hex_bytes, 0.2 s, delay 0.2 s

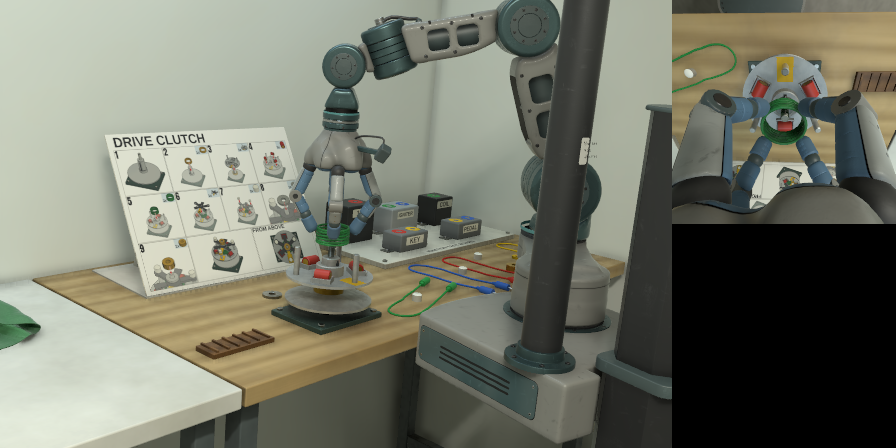R 19 333 1409, 0 100 1, -100 0 -1, 52, tips 0 -36 157, 36 0 157, 0 36 157, -36 0 157. Base. Camera 1315, 2 23 97, 100 -7 0

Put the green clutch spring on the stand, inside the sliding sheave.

8007FD80A800800800C47800800800800800800800800800800800800800800800
